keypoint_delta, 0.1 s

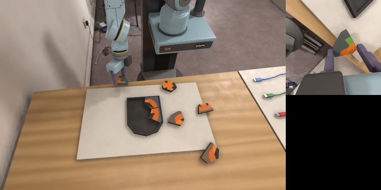R -92 522 436, 1 95 -30, -43 -27 -87, 55. Base. Camera 575, -1 84 54, 100 1 0

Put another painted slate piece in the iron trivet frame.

R521486460509497496488511525 B500500500
